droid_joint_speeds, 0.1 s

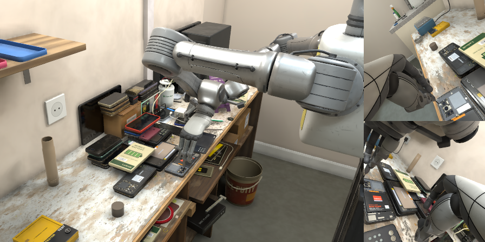R joints 44 65 -65 121 -157 26 -129, 529 -111 87, 29 30 -91, 64 64 42, 12, tips 16 31 122, 18 71 124, 7 47 80, -11 44 71. L joints 92 20 -109 94 -91 98 3, 464 81 80, 5 11 -99, 0 -99 -11, 0, tips 17 -43 133, 26 -59 136, 6 -60 136, -11 -72 132. Torso joints 714. Camera 80 967 710, 37 -81 -46, -90 -44 5

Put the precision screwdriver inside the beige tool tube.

[0.00, 0.00, 0.00, 0.00, 0.00, 0.00, 0.00, 0.89, 0.000, 0.000, 0.000, 0.000, 0.000, 0.000, 0.000, 0.000, 0.000, 0.000, 0.000, 0.000, -0.06, 0.03, 0.07, -0.18, 0.22, 0.07, 0.17, 1.00, 0.000, 0.000, 0.000, 0.000, 0.000, 0.000, 0.000, 0.000, 0.000, 0.000, 0.000, 0.000, 0.000]
